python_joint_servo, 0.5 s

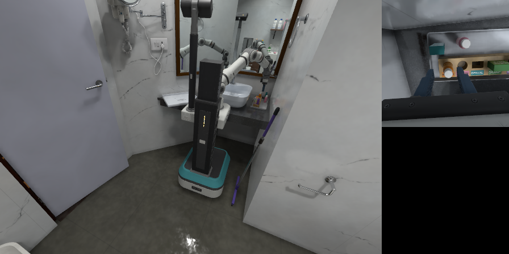R joints 32 53 65 -4 60 62, 644 -375 847, 0 -7 -100, -100 4 0, 43. Torso joints 427. Base. Camera -1141 -257 1434, 77 30 -56, 38 -93 3
arm.servo_j([0.553, 0.925, 1.130, -0.066, 1.055, 1.090])
arm.gripper.move(0.043)
torso.move(0.427)
base.move(0.000, 0.000, 0.000)

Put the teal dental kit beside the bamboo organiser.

arm.servo_j([0.593, 1.041, 0.917, -0.063, 1.150, 1.087])
arm.gripper.move(0.048)
